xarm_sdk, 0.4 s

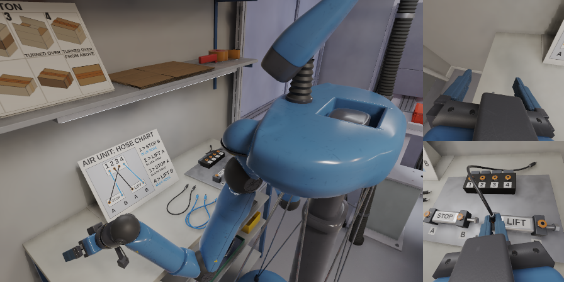R 428 -330 65, 74 23 -63, 30 -96 1, 11. L 433 555 160, 75 26 -61, 12 -96 -25, 94. Base. Camera -212 749 810, 54 -71 -45, -79 -61 0
right.set_servo_cartesian([428.0, -330.1, 65.3, 179.4, -51.0, 17.7])
right.set_gripper_position(100)
left.set_servo_cartesian([433.0, 555.3, 160.2, -157.5, -48.3, -10.2])
left.set_gripper_position(850)
base.move(0.0, 0.0, 0.0)

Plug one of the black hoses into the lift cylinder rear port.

right.set_servo_cartesian([428.2, -330.2, 62.3, 180.1, -49.7, 17.2])
right.set_gripper_position(1)
left.set_servo_cartesian([434.0, 554.6, 160.2, -157.5, -48.2, -10.2])
base.move(0.1, 0.2, 0.0)
